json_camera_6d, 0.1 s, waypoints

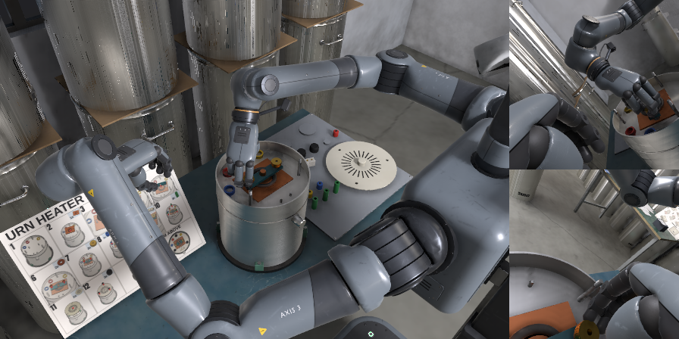R -17 18 1012, 0 70 71, -20 70 -69, 18, tips 16 28 123, 25 64 124, 6 62 123, -13 40 62. L -198 17 861, 18 46 87, -49 81 -32, 20, tips 17 -29 123, 25 -65 125, 6 -65 124, -14 -66 121. Base. Camera 991, 0 -71 -70
{"right": {"position": [-0.017, 0.018, 1.012], "rotation": [0.980, 0.145, -0.136, -0.199, 0.698, -0.688], "gripper": 0.018, "thumb": [0.016, 0.028, 0.123], "index": [0.025, 0.064, 0.124], "middle": [0.006, 0.062, 0.123], "ring": [-0.013, 0.040, 0.062]}, "left": {"position": [-0.198, 0.017, 0.861], "rotation": [0.854, 0.368, -0.368, -0.489, 0.810, -0.325], "gripper": 0.020, "thumb": [0.017, -0.029, 0.123], "index": [0.025, -0.065, 0.125], "middle": [0.006, -0.065, 0.124], "ring": [-0.014, -0.066, 0.121]}, "base": [0.000, 0.000, 0.000]}

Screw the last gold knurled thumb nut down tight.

{"right": {"position": [-0.015, 0.019, 1.010], "rotation": [0.799, 0.426, -0.425, -0.601, 0.564, -0.566], "gripper": 0.002, "thumb": [0.018, 0.038, 0.121], "index": [0.025, 0.060, 0.123], "middle": [0.006, 0.061, 0.123], "ring": [-0.013, 0.040, 0.059]}, "left": {"position": [-0.196, 0.016, 0.860], "rotation": [0.857, 0.366, -0.363, -0.485, 0.809, -0.330], "gripper": 0.020, "thumb": [0.017, -0.028, 0.124], "index": [0.025, -0.065, 0.125], "middle": [0.006, -0.065, 0.124], "ring": [-0.015, -0.065, 0.121]}, "base": [0.000, 0.000, 0.001]}
